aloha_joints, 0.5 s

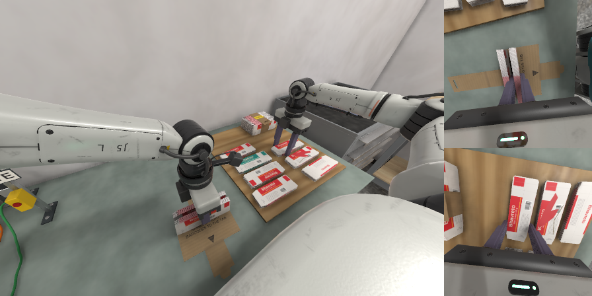R joints 109 86 -112 88 -89 87 98, 388 -562 894, 0 0 -100, -99 11 0, 57. L joints 118 -15 -114 89 -59 63 -10, 328 -127 905, 0 0 -100, -98 17 0, 14. Torso joints 335. Base. Camera 139 -51 1315, 62 -46 -64, -59 -81 0
[2.060, -0.255, -1.983, 1.561, -1.024, 1.091, -0.167, 0.11, 1.905, 1.509, -1.950, 1.536, -1.546, 1.526, 1.705, 0.45, 0.335, 0.000, 0.000, 0.000]

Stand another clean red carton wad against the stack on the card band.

[2.064, -0.258, -1.983, 1.585, -1.029, 1.077, -0.145, 0.23, 1.905, 1.508, -1.950, 1.535, -1.546, 1.526, 1.705, 0.42, 0.335, 0.000, 0.000, 0.000]
